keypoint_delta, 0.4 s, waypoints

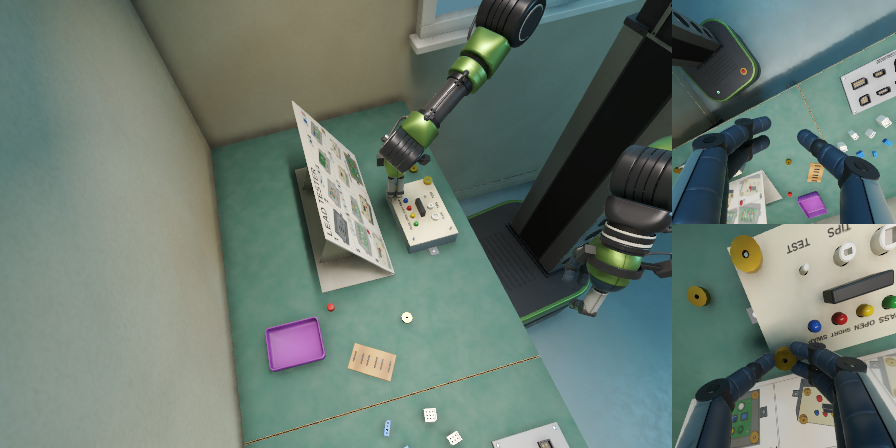R 79 860 636, -1 100 -1, 3 -1 -100, 14, tips 0 -17 145, 12 15 146, -12 14 146. L 354 657 247, 0 100 -1, -31 -1 -95, 29, tips 0 23 145, 12 -22 147, -12 -23 147. Base. Camera 926, -8 85 52, 100 9 0

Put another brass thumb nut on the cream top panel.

R499500498520499478484499525t500518493i500488495m500489496 L500500500498500495501500504t500500500i500500500m500500500 B500500500
